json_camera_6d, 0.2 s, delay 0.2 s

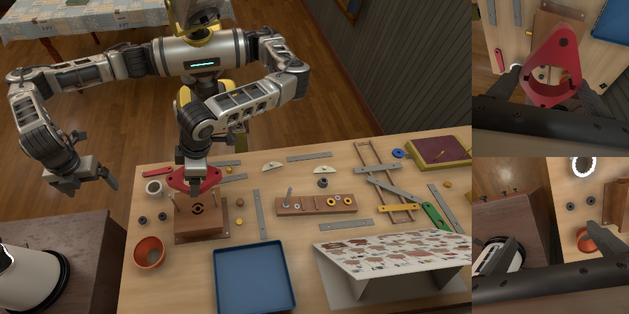R -395 89 698, 4 57 82, 99 -15 5, 110. L -109 51 654, -16 58 80, 12 81 -57, 87. Base. Camera 827, -4 -57 -82
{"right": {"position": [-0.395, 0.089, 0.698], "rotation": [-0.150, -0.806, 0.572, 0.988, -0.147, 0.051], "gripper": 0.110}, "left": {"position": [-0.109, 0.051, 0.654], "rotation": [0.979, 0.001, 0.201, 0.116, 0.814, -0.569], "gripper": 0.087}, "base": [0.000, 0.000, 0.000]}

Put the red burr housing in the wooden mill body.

{"right": {"position": [-0.395, 0.089, 0.697], "rotation": [-0.150, -0.806, 0.572, 0.988, -0.148, 0.050], "gripper": 0.110}, "left": {"position": [-0.128, 0.078, 0.673], "rotation": [0.979, 0.003, 0.203, 0.117, 0.811, -0.574], "gripper": 0.077}, "base": [0.000, 0.000, 0.000]}
